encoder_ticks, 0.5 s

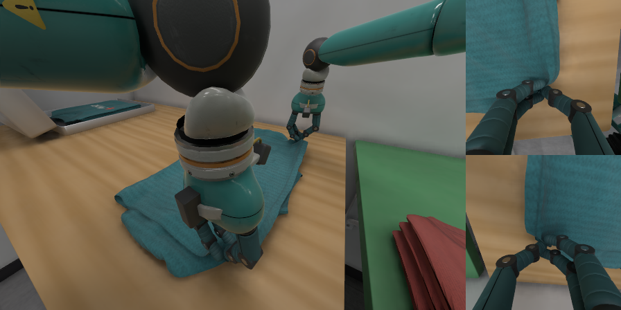R joints 74 46 -65 45 75 -74 -41, 630 -373 48, 14 -11 -98, 57 82 -1, 0, tips 0 -3 144, 12 9 145, -12 -1 144. L joints 80 24 -79 108 -110 84 -47, 323 -50 50, 5 -5 -100, -84 -54 -2, 0, tips 0 5 145, 12 -5 146, -12 -5 146. Torso joints 487. Base. Head -15 30. Camera 196 -23 269, 84 -22 -50, -26 -97 0
2888,2568,1304,2556,2904,1200,1586,0,0,-3,144,12,9,145,-12,-1,144,2958,2316,1145,3278,795,3003,1516,0,0,5,145,12,-5,146,-12,-5,146,487,0,0,2048,1878,2389

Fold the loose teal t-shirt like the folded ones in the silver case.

2903,2574,1309,2563,2905,1180,1588,0,0,25,125,12,-13,134,-12,-20,133,2973,2326,1162,3287,818,3015,1514,0,0,-25,125,12,19,133,-12,16,133,487,0,0,2048,1880,2389
